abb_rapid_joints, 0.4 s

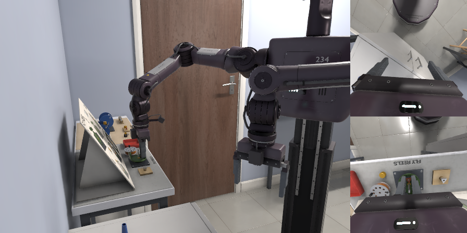R joints 25 99 -51 92 -65 7 123, 326 -580 37, -1 0 -100, 57 82 0, 14. L joints 94 6 -97 87 -84 4 172, 442 -45 115, 0 0 -100, 0 100 0, 110. Torso joints 761. Base. Camera 1081 155 486, -77 -57 -27, -59 81 -2
T_ROB_R: MoveAbsJ [25.4,98.7,-51.0,91.7,-64.6,7.1,122.8], vmax, fine, tool0;
T_ROB_R: g_MoveTo 14.2;
T_ROB_L: MoveAbsJ [94.2,5.6,-96.7,87.4,-83.8,4.3,171.8], vmax, fine, tool0;
T_ROB_L: g_MoveTo 110.0;
Set_torso [761.0];
Set_base [0.0,0.0,0.0];

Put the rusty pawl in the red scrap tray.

T_ROB_R: MoveAbsJ [25.8,99.5,-50.5,92.3,-65.4,7.6,122.9], vmax, fine, tool0;
T_ROB_R: g_MoveTo 0.5;
